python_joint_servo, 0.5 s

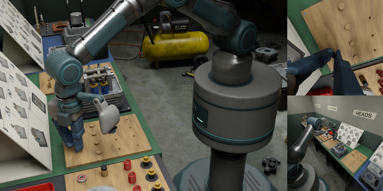R joints -23 49 68 0 63 -29, 664 269 17, 0 0 -100, -79 61 0, 9. Torso joints 53. Base. Camera 668 1071 635, -22 -83 -51, -96 27 -4
arm.servo_j([-0.403, 0.862, 1.184, -0.004, 1.094, -0.506])
arm.gripper.move(0.009)
torso.move(0.053)
base.move(0.000, 0.000, 0.000)

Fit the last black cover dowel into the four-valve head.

arm.servo_j([-0.356, 0.773, 1.265, 0.008, 1.098, -0.520])
arm.gripper.move(0.006)
